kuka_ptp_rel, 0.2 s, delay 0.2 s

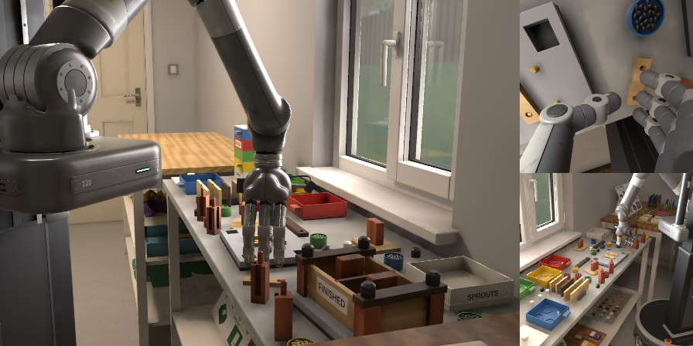R joints -88 42 -27 123 21 31 100, 262 362 813, 5 -11 -99, 38 -92 12, 22, tips 0 7 164, 30 52 178, 0 52 178, -30 52 178. Torso joints 778. Base. Camera 752 -580 1176, -47 87 -18, 88 47 0

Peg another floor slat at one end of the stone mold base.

PTP_REL {A1 0.47, A2 0.05, A3 -0.10, A4 0.29, A5 0.07, A6 -0.19, A7 -0.18}
